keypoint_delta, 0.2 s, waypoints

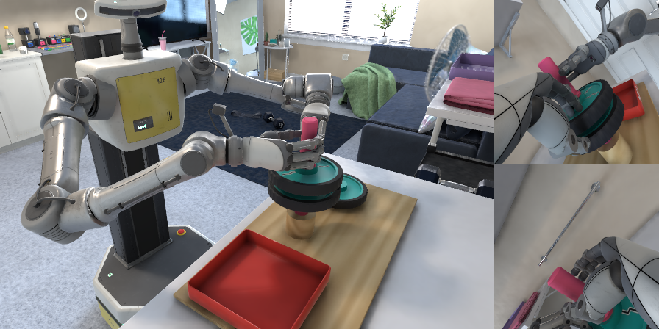R 133 306 683, 80 0 60, 60 0 -80, 45, tips 14 20 134, 25 82 136, 6 81 135, -11 82 131. L 151 390 766, -10 86 -51, 18 52 84, 44, tips 14 -21 134, 25 -80 135, 7 -82 135, -11 -81 131. Base. Camera 580, 0 48 88, 100 0 0

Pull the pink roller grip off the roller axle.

R500501499t500500500i500500500m500499500r500500500 L500504498499500499501506506t500500500i499500500m500505501r500500500 B500500500
